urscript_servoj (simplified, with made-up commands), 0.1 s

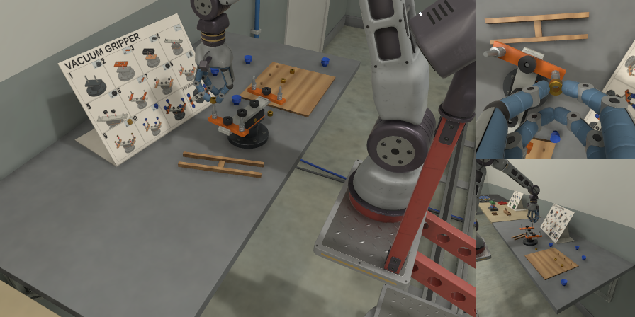R joints 0 15 110 0 55 -15, 773 -4 166, 0 0 -100, 97 26 0, 12, tips 19 -13 146, 18 15 146, -18 3 146, -18 -8 146. Torso joints 379. Base. Camera 270 809 750, 36 -67 -65, -88 -47 0
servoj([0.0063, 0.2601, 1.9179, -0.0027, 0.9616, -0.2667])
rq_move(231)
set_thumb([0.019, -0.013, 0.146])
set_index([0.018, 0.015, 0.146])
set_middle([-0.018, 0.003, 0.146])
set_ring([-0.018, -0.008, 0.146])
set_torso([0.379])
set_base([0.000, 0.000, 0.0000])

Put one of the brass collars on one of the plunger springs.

servoj([0.0064, 0.2683, 1.9273, -0.0025, 0.9442, -0.2669])
rq_move(255)
set_thumb([0.019, -0.005, 0.143])
set_index([0.018, 0.001, 0.140])
set_middle([-0.018, -0.009, 0.139])
set_ring([-0.018, 0.005, 0.140])
set_base([0.000, 0.000, -0.0001])
